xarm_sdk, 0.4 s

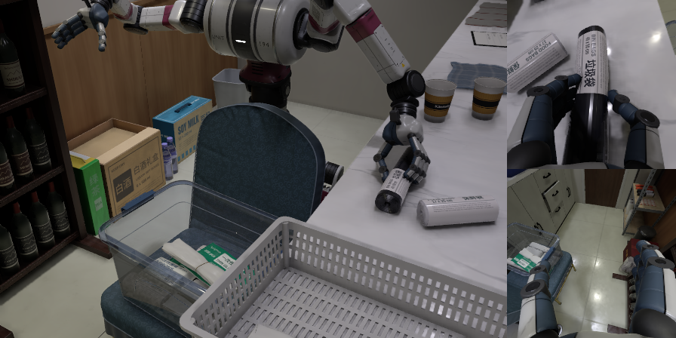R 488 -421 1101, 84 17 -52, 26 -96 9, 126, tips 0 -75 145, 23 74 147, 0 74 147, -23 74 147. L 520 607 932, 72 22 -66, 0 -95 -31, 43, tips 0 34 145, 23 -24 147, 0 -27 147, -23 -31 147. Camera 1594 810 1554, -75 -42 -50, -48 87 -1
right.set_servo_cartesian([487.7, -421.5, 1100.6, 169.8, -58.1, 23.6])
right.set_gripper_position(850)
right.move_thumb(0.0, -75.3, 145.1)
right.move_index(23.0, 73.6, 146.7)
right.move_middle(0.0, 73.6, 146.7)
right.move_ring(-23.0, 73.6, 146.7)
left.set_servo_cartesian([519.5, 607.1, 931.6, -154.8, -43.1, -17.8])
left.set_gripper_position(292)
left.move_thumb(0.0, 33.6, 145.3)
left.move_index(23.0, -24.1, 147.1)
left.move_middle(0.0, -27.4, 146.9)
left.move_ring(-23.0, -31.4, 146.7)

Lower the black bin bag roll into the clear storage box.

right.set_servo_cartesian([488.7, -420.6, 1100.6, 169.7, -58.1, 23.6])
left.set_servo_cartesian([522.6, 608.0, 925.9, -155.5, -43.0, -17.3])
left.set_gripper_position(60)
left.move_thumb(0.0, 11.7, 138.9)
left.move_index(23.0, -9.7, 142.8)
left.move_middle(0.0, -12.5, 143.4)
left.move_ring(-23.0, -16.2, 143.5)
